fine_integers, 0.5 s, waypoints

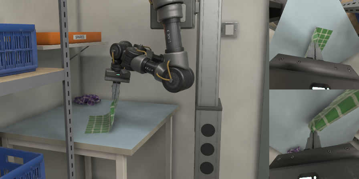R 374 -121 956, 25 10 -96, 16 98 14, 2. L 303 137 949, 17 -6 -98, 94 31 14, 2. Base. Camera -79 1489 1236, 21 -96 -18, -98 -21 -1
37364,-12147,95588,2592,28795,1800,217,30339,13718,94936,17441,24023,726,185,0,0,0

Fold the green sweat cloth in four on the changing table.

32545,-12647,92613,3413,29384,1621,187,25381,13332,92076,17909,24075,-5,300,1,0,0
